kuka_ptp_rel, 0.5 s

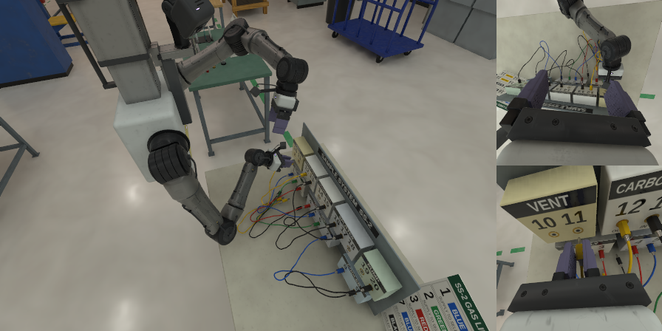R joints 10 12 -37 123 -22 -75 -141, 491 -91 226, 88 0 -47, 0 -100 0, 15. L joints 117 -3 -97 80 140 -79 64, 401 -165 524, -34 -21 -92, 17 94 -28, 94. Torso joints 511. Base. Camera 175 -768 1033, 13 66 -74, 96 -26 -6

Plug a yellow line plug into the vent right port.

R: PTP_REL {A1 2.61, A2 -0.92, A3 1.28, A4 -3.69, A5 1.77, A6 1.43, A7 -0.70}
R: GRIP(0.0)
L: PTP_REL {A1 0.03, A2 -0.02, A3 0.03, A4 -0.07, A5 0.02, A6 -0.05, A7 -0.01}
